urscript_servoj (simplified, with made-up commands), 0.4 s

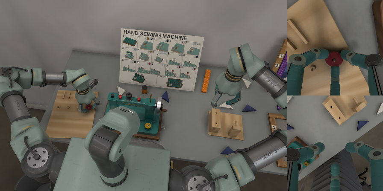R joints 110 63 -88 115 -121 130 -12, 408 -328 287, 0 0 -100, -95 -31 0, 46, tips 0 -31 147, 27 15 147, -27 16 146. L joints 93 48 -119 109 -119 76 -42, 452 267 23, 0 1 -100, 12 -99 -1, 27, tips 0 20 146, 19 -11 146, -19 -11 145. Torso joints 409. Base. Camera -129 -91 1047, 56 7 -83, 14 -99 1
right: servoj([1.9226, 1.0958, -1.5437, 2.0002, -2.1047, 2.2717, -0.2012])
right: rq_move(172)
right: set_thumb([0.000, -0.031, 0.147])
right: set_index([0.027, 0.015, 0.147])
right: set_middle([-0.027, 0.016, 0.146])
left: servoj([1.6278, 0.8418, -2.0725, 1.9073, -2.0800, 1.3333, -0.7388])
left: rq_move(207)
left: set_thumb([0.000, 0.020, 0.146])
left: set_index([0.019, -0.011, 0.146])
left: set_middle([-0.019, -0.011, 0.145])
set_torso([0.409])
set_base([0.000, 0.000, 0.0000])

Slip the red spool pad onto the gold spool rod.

right: servoj([1.9224, 1.0975, -1.5443, 2.0002, -2.1051, 2.2713, -0.2025])
right: set_index([0.026, 0.016, 0.147])
left: servoj([1.6777, 0.8524, -2.0639, 1.9373, -2.0574, 1.3780, -0.7452])
left: rq_move(233)
left: set_thumb([0.000, 0.009, 0.141])
left: set_index([0.004, -0.003, 0.139])
left: set_middle([-0.004, -0.003, 0.139])
